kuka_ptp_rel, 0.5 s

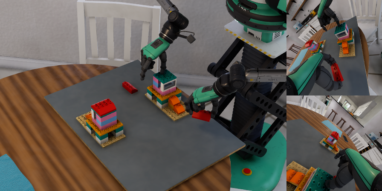R joints 90 39 -95 116 37 -77 86, 516 -51 147, 12 2 -99, 99 0 12, 53, tips 14 0 124, 15 92 125, 6 44 74, -10 40 66, -21 39 59. L joints 67 68 -72 112 87 -49 -19, 471 185 102, -1 0 -100, -54 84 1, 59, tips 15 -9 124, 23 -83 125, 6 -83 126, -10 -43 56, -22 -42 51. Torso joints 237. Base. Camera 1375 1080 1162, -46 -64 -62, -81 58 1

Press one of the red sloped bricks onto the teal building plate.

R: PTP_REL {A1 0.51, A2 1.00, A3 0.45, A4 0.15, A5 1.28, A6 1.34, A7 -2.05}
R: GRIP(50.9)
R: SET_thumb({thumb_x 0.4, thumb_y 0.9, thumb_z 0.6})
L: PTP_REL {A1 0.33, A2 -0.37, A3 -0.05, A4 0.75, A5 -1.85, A6 -0.10, A7 3.12}
L: GRIP(44.2)
L: SET_thumb({thumb_x -1.0, thumb_y 4.4, thumb_z -0.1})
L: SET_index({index_x 0.6, index_y -1.4, index_z 0.7})
L: SET_middle({middle_x 0.1, middle_y -1.9, middle_z 0.2})
SET_base({forward -0.4, left 0.0, turn_left 0.01})
